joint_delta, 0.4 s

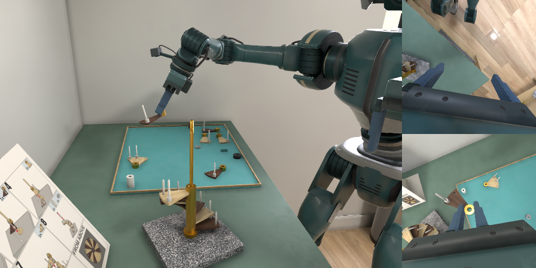R joints 89 70 -79 106 -114 92 72, 500 -418 248, 37 -29 -88, -62 -78 0, 22. L joints 97 47 -74 117 -76 106 -107, 379 174 292, 0 0 -100, 0 100 0, 110. Torso joints 362. Base. Camera 936 307 504, -59 -72 -37, -78 62 2

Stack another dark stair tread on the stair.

R553365511501461571555478 B500500500
